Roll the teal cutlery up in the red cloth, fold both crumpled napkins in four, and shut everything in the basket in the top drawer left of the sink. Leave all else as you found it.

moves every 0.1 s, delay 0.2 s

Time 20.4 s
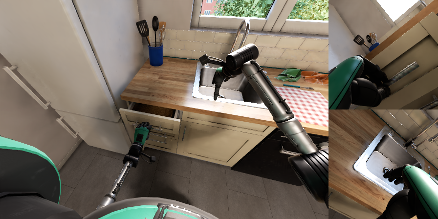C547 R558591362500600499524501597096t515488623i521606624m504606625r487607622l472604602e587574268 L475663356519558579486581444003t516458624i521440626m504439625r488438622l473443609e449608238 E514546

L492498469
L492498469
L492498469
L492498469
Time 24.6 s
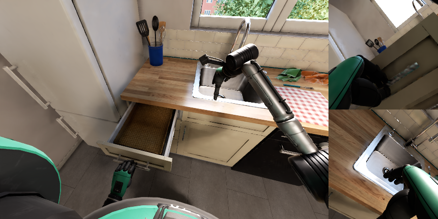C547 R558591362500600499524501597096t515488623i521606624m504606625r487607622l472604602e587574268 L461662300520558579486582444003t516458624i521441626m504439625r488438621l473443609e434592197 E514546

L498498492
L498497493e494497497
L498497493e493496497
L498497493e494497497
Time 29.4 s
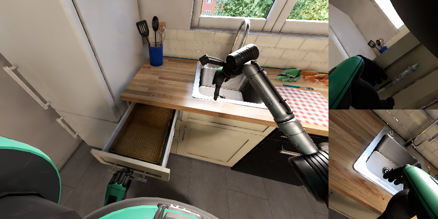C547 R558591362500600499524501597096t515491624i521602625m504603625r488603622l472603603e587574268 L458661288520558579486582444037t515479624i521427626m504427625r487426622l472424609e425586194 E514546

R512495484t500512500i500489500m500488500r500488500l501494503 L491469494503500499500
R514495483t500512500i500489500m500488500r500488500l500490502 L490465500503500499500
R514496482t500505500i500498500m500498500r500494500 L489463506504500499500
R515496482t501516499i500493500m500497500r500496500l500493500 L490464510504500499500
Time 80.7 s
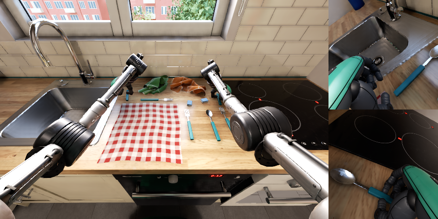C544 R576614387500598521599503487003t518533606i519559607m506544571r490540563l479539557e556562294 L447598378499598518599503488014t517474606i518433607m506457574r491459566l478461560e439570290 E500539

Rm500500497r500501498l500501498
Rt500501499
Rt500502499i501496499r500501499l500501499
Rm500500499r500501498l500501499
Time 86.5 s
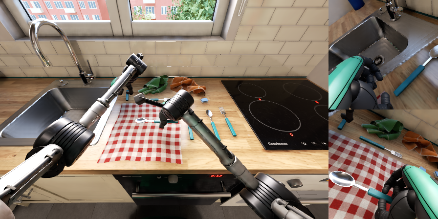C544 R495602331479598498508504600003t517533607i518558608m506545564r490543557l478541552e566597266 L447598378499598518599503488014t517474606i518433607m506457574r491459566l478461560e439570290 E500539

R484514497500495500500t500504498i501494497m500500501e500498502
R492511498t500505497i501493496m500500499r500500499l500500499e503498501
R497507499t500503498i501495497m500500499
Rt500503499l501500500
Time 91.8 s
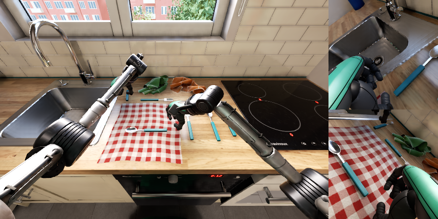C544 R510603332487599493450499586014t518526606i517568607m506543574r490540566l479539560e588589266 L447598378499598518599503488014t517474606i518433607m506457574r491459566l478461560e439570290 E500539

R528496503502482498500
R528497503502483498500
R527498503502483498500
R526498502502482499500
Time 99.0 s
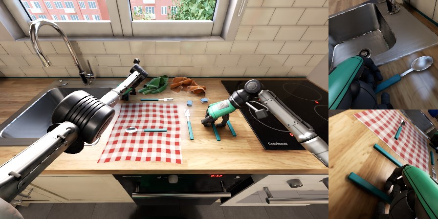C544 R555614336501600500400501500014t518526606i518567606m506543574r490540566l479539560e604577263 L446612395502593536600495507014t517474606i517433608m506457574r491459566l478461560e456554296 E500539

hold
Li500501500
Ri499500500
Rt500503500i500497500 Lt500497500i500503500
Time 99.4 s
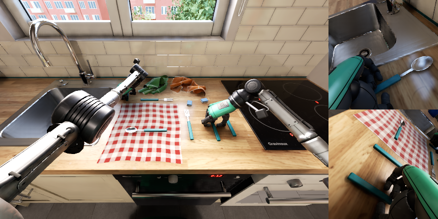C544 R555613336501600500400501499014t518526606i518568608m506543574r490540566l479539560e604577263 L446612395502593536600496507014t517474606i517433608m506457574r491459566l478461560e455554295 E500539

R500501499500500499500t500505500i500495500 Lt500495500i500505500
hold
R501500500t500503500i501495500 Li500505500
R501500500i501495500 Lt500498500i500505500
Rt500502500i501495500 Li500505500
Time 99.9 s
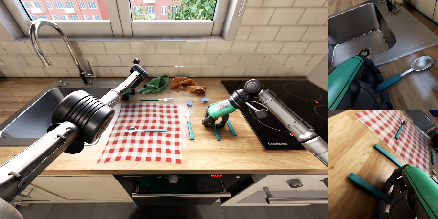C544 R555613336502600500400502500008t518530606i518564608m507543574r490540566l479539560e605577263 L446612395502593536600495507008t517470606i518436608m506457574r491459566l478461560e456554295 E500539

Rt500502500i500495500 Lt500498500i500505500
Ri500498500 Lt500501500i500501500
Rt500501499i500499499m500500499 Lt501499498i501502498m500499500r500500499l501500499
Rt501503498i501497498m500500497r500500497l500500498 L500501500t501496497i501504497m501500497r499500497l501500497
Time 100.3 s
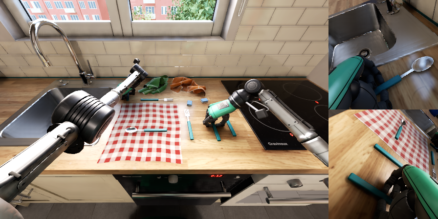C544 R555613336502600500400502500004t517532607i519559608m507543574r490540566l479539560e605577263 L446612395502593536600495507004t517468607i518441608m506457574r491459566l478461560e455554295 E500539

R500501500t501505497i501495497l501500497 Lt501494497i501505497
Rm500500497r500500497 L500501500t500498500i500503499m500500497r500500497l500500497
Rt500505498i501493497m500500497r500500497l501501497 Lm500500497r500500497l500500498
Rm500500497r500500497 Lm500500497l500500498
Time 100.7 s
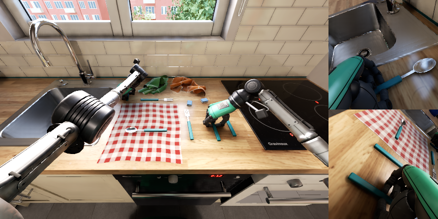C544 R555613336502600500400502500002t518533606i519558607m507543572r490540564l479539558e605577263 L446612395502593536600495507003t518467605i519441607m507457571r490459564l479460558e455554295 E500539

Rm500500497r500500497l500500498 Lt500498499m500500497r500500497l500499498
Rm500500497r500500497l500500498 L500502500i501504499m500500497l500499498
Lt500497498i501505498r500499497l501499498
Rm500500497r500501497l500501498 Lt500496498m500499498l500499498
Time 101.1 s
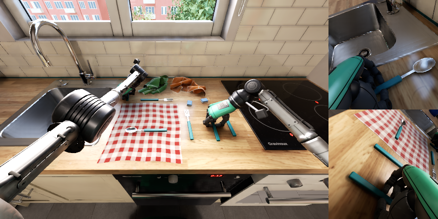C544 R555613336502600500400502500002t518533606i518558607m507543568r490540560l479540555e605577263 L446612395502593536600495506003t518467606i518441607m507457568r490460561l479460555e456553296 E500539

Li501506498m500499498r500499498l500499498
L500501500m500499498
Rm500501498r499501499l500501499 Lm500499498r500499499l500500499
Li501506497
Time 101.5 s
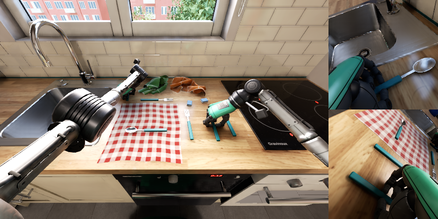C544 R555613336502600500400502500002t518533606i518558608m507543565r490541557l479541552e605577263 L446612395502593536600496507003t518466606i519441608m506456564r490459557l478459552e456553296 E500539

hold
Rm500501499r500502499 Lr499499499
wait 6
R500499500t499506497i501492496 L499500501t500495498i501507497
R500497500 L499498501t500494497i501507496
R500495501 L500496501e494506499
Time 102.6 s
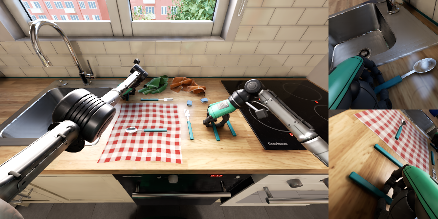C544 R555613336502600500400502500003t518533606i518558608m507545562r490543556l478542551e605577263 L446612395502593536600496507003t518466606i519441608m506455563r489457556l478459551e456553296 E500539

R500492501 L500493500t500496498i500505497e490512499
R500491500i502491495 L499492498t500499499i500503498e489512498
R500490500 L499491498m500500501r500500501e490507499
R500491499 L500491498i501504498l501500501
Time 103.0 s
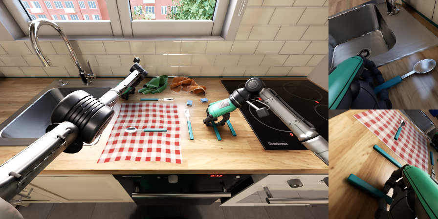C544 R555611336502600500400502499003t517534606i518558608m507545562r490543556l478542551e605576263 L446610395502593536600495507003t518466606i518441608m506455563r489457556l478459551e454554295 E500539

R500492499 L501492498m500501502
R500492500 L500492499
R500492500 L500492499
R500493500 L500493499
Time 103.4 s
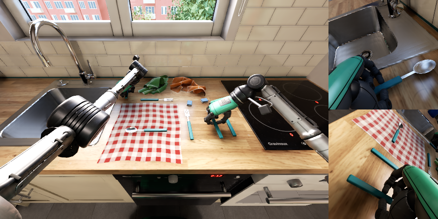C544 R555608336502600500400502500003t517534606i519558608m507545562r490543556l478542551e605575264 L446607394502593536600495507003t518466606i518441608m506455564r490457557l478459552e451557295 E500539

R500495500 L500495499
hold
hold
hold
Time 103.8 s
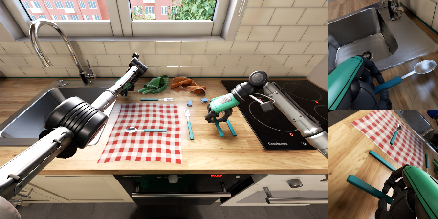C544 R555605336502600500400502499003t517534606i519558608m507545562r490543556l478542551e605575264 L446604394502593536600495506003t518466606i519441608m506456565r490457557l478459552e450558295 E500539

L501498496500502500500
L502495489500505500500
L502492479500509500500
L503490471500512500500t500498499i501505498
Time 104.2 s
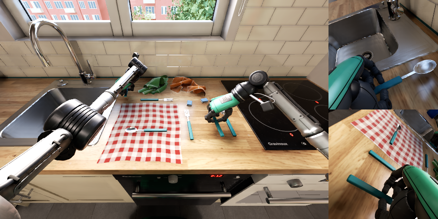C544 R555605336502600500400502499003t517534606i519558608m507545562r490543556l478542551e605575264 L446604393503593536600495505003t518466606i519441608m506456565r490457557l478459552e448559294 E500539

L505488465500514500500t500497499m500499499
L506487462500516500500i501506497r500500499l500500499
L507487463499517500500t500495498i501507496m500499498
L507490466499517500500
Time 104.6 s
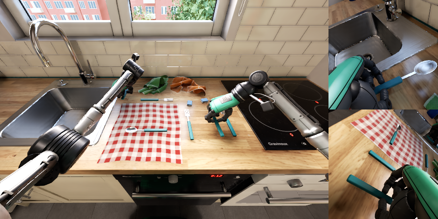C544 R555605336502600500400502499003t517534606i519558608m507545562r490543556l478542551e605575264 L448600381508593536599496488003t518466606i519441608m506455564r490457557l478459552e435574287 E500539

L507493471499517499500t500494497i501508495
L506497475499517499500
L507499478499517500500t501494497r500499499e479507484
L508500480500516500500e480505485
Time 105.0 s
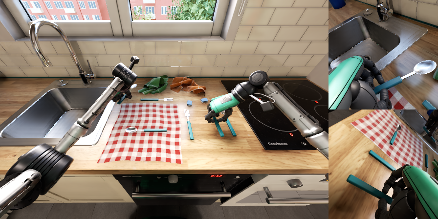C544 R555605336502600500400502499003t517534606i519558608m507545562r490543556l478542551e605575264 L451596368517593533594496465003t517466606i518441608m506455563r490457557l478459551e424582278 E500539

L508500480500516500500t500496498i501507496
L507500480499517499500i501506497
L507500480499517499500t500499499i501504498
L507500480500516500500m500501501r500501501
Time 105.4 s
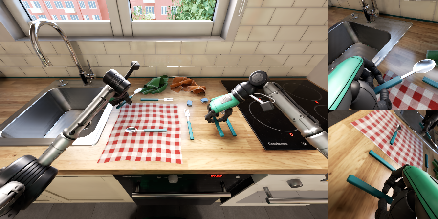C544 R555605336502600500400502499003t517534606i519558608m507545562r490543556l478542551e605575264 L455596359523593528583496444003t518466606i518441608m506455563r490457556l478459551e416585271 E500539

L508500480500516500500l501500501
L508500480500517500500m500501502
L508500481500517499500
Rt501506498 L508500481500516499500
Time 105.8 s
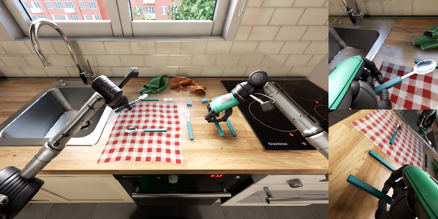C544 R555605336502600500400502499003t517534606i519558608m507545562r490543556l478542551e605575264 L458596351529593521568496427003t518467606i519441608m506456564r490458557l478459552e409587265 E500539

L508500480499516500500
L508501480499517500500
L508501480500517500500
L508500480500516499500e484494487
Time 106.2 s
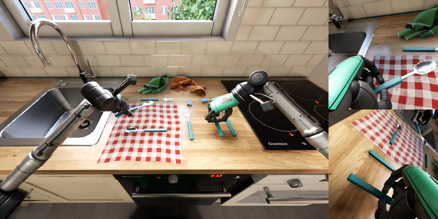C544 R555605336502600500400502499003t518533606i519558608m507545562r490543556l478542551e605575264 L462596342533593514549496413003t518467606i519441608m506456565r490458557l479459552e404587259 E500539

L508500480500516500500
L508501481499516500500r500500501
L510506480499517500500
L512510480500517499500
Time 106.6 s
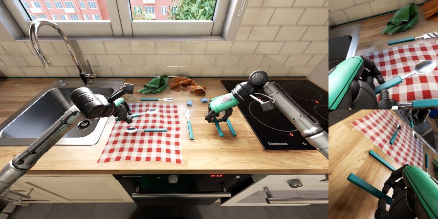C544 R555605336502600500400502499003t518533606i519558608m507545562r490543556l478542551e605575264 L465597334535593506528496404003t518467606i519441608m506456565r490458557l479459552e398585253 E500539

L513515481500514499500
L512518484500511499500
L509518490500508500500
L504516495
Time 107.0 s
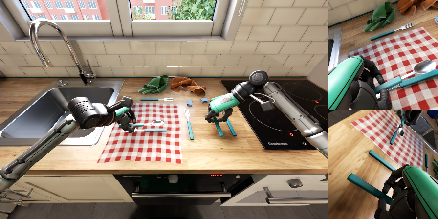C544 R555605336502600500400502499003t518533606i519558608m507545562r490543556l478542551e605575264 L470601326536593498507496400003t518467606i519441608m506456565r490458558l479459552e394584248 E500539

L501512498500502500500
L500508499
hold
L500501500
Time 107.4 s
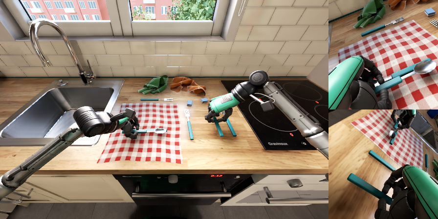C544 R555605336502600500400502499003t518533606i519558608m507545562r490543556l478542551e605575264 L472608324536593496501496400003t518467606i519441608m506456565r490458558l479459552e394585245 E500539

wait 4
L500501500
L500502500
L500503499
L500503499
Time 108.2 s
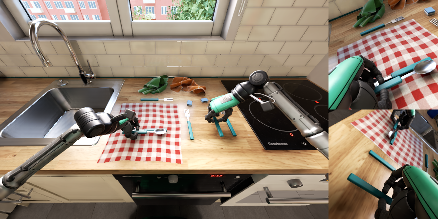C544 R555605336502600500400502499003t518533606i519558608m507545562r490543556l478542551e605575264 L472608324536593496501496400003t518467606i519441608m506456565r490458558l479459552e394585245 E500539

L500504500
L500504500
L500504500
hold
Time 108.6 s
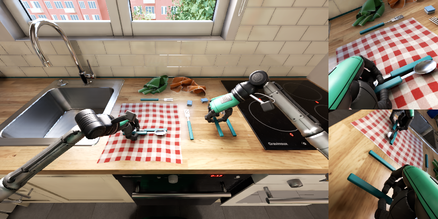C544 R555605336502600500400502499003t518533606i519558608m507545562r490543556l478542551e605575264 L472610324536593496500496400003t518467606i519441608m506456565r490458558l479459552e394585244 E500539

L500499500
hold
Li501505497
Lr500500499
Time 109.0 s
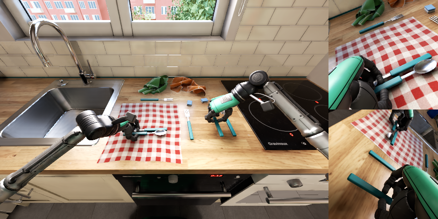C544 R555605336502600500400502499003t518533606i519558608m507545562r490543556l478542551e605575264 L472611324536593496501496400003t518467606i519441608m506456565r490458558l479459552e394585244 E500539

hold
hold
Li500503498
L500499500t500499500i500501499
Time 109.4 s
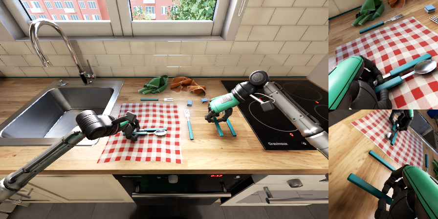C544 R555605336502600500400502499003t518533606i519558608m507545562r490543556l478542551e605575264 L472610324536593496501496400003t518467606i519442608m506456565r490458557l479459552e394585244 E500539

Lt500501500i500499500
L500498500t500502500i500499500
Lt500502500i500498500
Lt500503500i500498500
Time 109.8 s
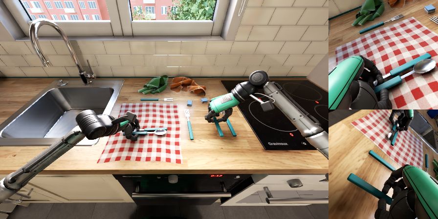C544 R555605336502600500400502499003t518533606i519558608m507545562r490543556l478542551e605575264 L472610324536593496501496400004t518467606i518440608m506456565r490458557l479459552e394585244 E500539

Lt500505500i500494500m500500501r500500502l500501501
Li499494500m500501505
Lm500500506r500503504l500502505
Lt499501500m500500506r500503504
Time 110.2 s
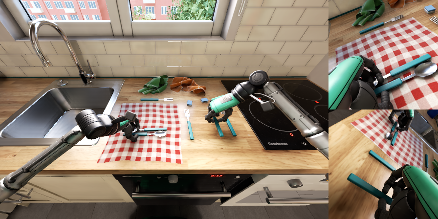C544 R555605336502600500400502499003t518533606i519558608m507545562r490543556l478542551e605575264 L472610324536593496501496400011t518472606i518436608m506456566r490458558l479459553e394585244 E500539

Lm500500504r500502504
Lm500500503l500500503
Lr500500502
L499497500r500500502
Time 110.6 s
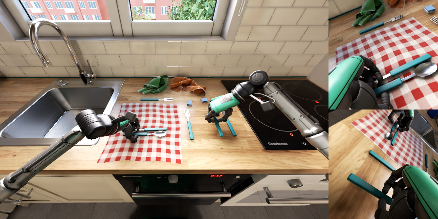C544 R555605336502600500400502499003t518533606i519558608m507545562r490543556l478542551e605575264 L472610324536593496501496400014t517474606i517433608m506457573r490461563l478461558e394585244 E500539

L500494500l501500501
L500489501r500499501
L501485503500500501500r500499501
L503485510500500502500
L506487518500500504500
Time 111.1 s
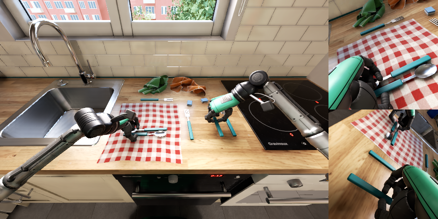C544 R555605336502600500400502499003t518533606i519558608m507545562r490543556l478542551e605575264 L472608324536593496501496400014t517474606i517433608m506456574r490460565l479461559e394585245 E500539

L508492527500500505500
L510494533500500507500
L511496536501500507500
L511497537501500508500
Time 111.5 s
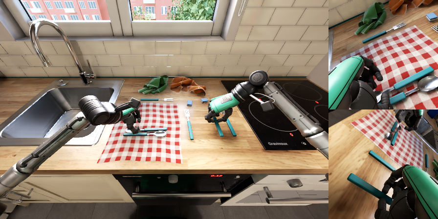C544 R555605336502600500400502499003t518533606i519558608m507545562r490543556l478542551e605575264 L474603331531595496501496400014t517474606i517433608m506456574r490460566l479461560e399585254 E500539

L511498538501500508500
L511497538501500508500
L511497538501500507500
L511497538501500508500
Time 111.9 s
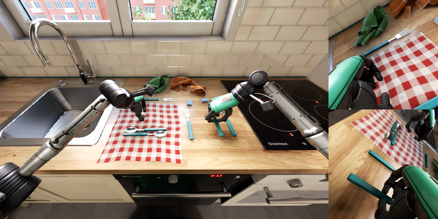C544 R555605336503600500400503499003t518533606i519558608m507545562r490543556l478542551e605575264 L478602346521598496501496400014t517474606i517433608m506456574r490460566l479461560e409584268 E500539

L511497538502500508500
L510498537502500508500
L510499536502500507500
L509501534501500506500
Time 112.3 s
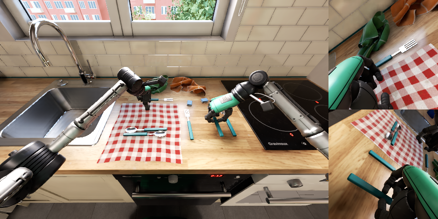C544 R555605336502600500400502499003t518533606i519558608m507545562r490543556l478542551e605575264 L482601362510599496501496400014t517474606i517433608m506456574r490460566l479461560e421579279 E500539

L507505529501500504500
L504510523501500503500
L502513517
L500514512
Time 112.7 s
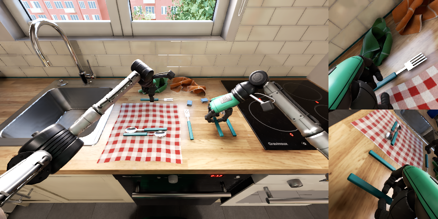C544 R555605336502600500400502499003t518533606i519558608m507545562r490543556l478542551e605575264 L485601375501600497501497400014t517474606i517433608m506456574r490460566l479461560e432572287 E500539

L499512508
L499508505
hold
L500501500
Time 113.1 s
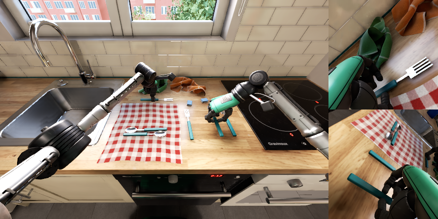C544 R555605336502600500400502499003t518533606i519558608m507545562r490543556l478542551e605575264 L485606381500600497501497400014t517474606i517433608m506456574r490460566l479461560e436571289 E500539

hold
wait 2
L500501500
hold
L500503500
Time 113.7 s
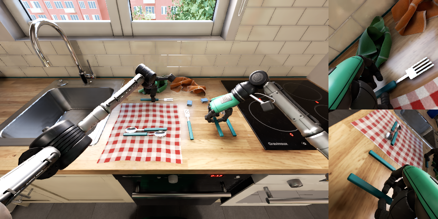C544 R555605336502600500400502499003t518533606i519558608m507545562r490543556l478542551e605575264 L485607382500600498501498400014t517474606i517433608m506456574r490460566l479461560e437571289 E500539

L500504500
L500506500
L500506500
L500506499
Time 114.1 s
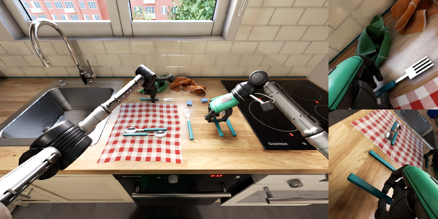C544 R555605336502600500400502499003t518533606i519558608m507545562r490543556l478542551e605575264 L485609382500600498501498400014t517474606i517433608m506456574r490460566l479461560e437572289 E500539

L500506499
L500505500501500500500
L500505500
L500506500e498499500
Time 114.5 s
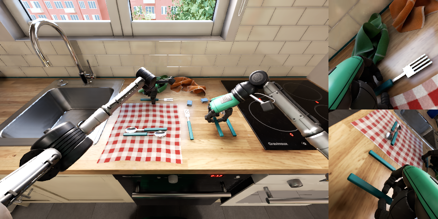C544 R555605336502600500400502499003t518533606i519558608m507545562r490543556l478542551e605575264 L485611382500600498501498400014t517474606i517433608m506456574r490460566l479461560e437573288 E500539

L500499500e500500500
hold
hold
hold
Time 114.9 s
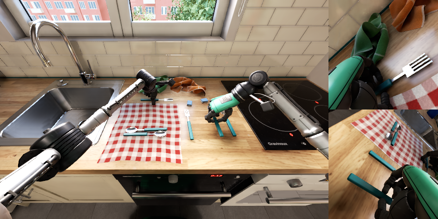C544 R555605336502600500400502499003t518533606i519558608m507545562r490543556l478542551e605575264 L485612382500600499501499400014t517474606i518433607m506456574r490460566l479461560e437573288 E500539

hold
hold
Lt501497500i500503500
Lt500495500i500505500
hold
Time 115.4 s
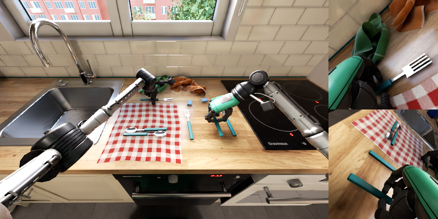C544 R555605336502600500400502499003t518533606i519558608m507545562r490543556l478542551e605575264 L485612382500600499501499400014t517474606i517433608m506456574r490460566l479461560e437573288 E500539

Lt500497500i500505500
L500500499i500505500
Lt501498500i501505500
Lt500498500i500505500
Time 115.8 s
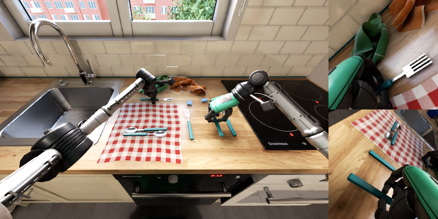C544 R555605336502600500400502499003t518533606i519558608m507545562r490543556l478542551e605575264 L485612382500600499501499400006t517468606i518439608m506456574r490460566l479461560e437573288 E500539

Lt500501500i500501500
Lt500498498i500502498m500500499r500500499l500500499
L500501500t501495498i501504497m500500497r500500497l500500497
L500501500t501494497i501505497
Li501506498m500500497r500500497l501500497
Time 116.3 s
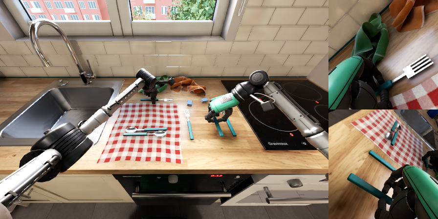C544 R555605336502600500400502499003t518533606i519558608m507545562r490543556l478542551e605575264 L485612382500600499501499400004t517468606i518442608m507456574r490460566l479461560e437573288 E500539

Rt501505498i501491494 L500501500t500495498m500500497r500500497l501499498
Lm500500497l501499498
Lm500500497r500500497l500500498
hold
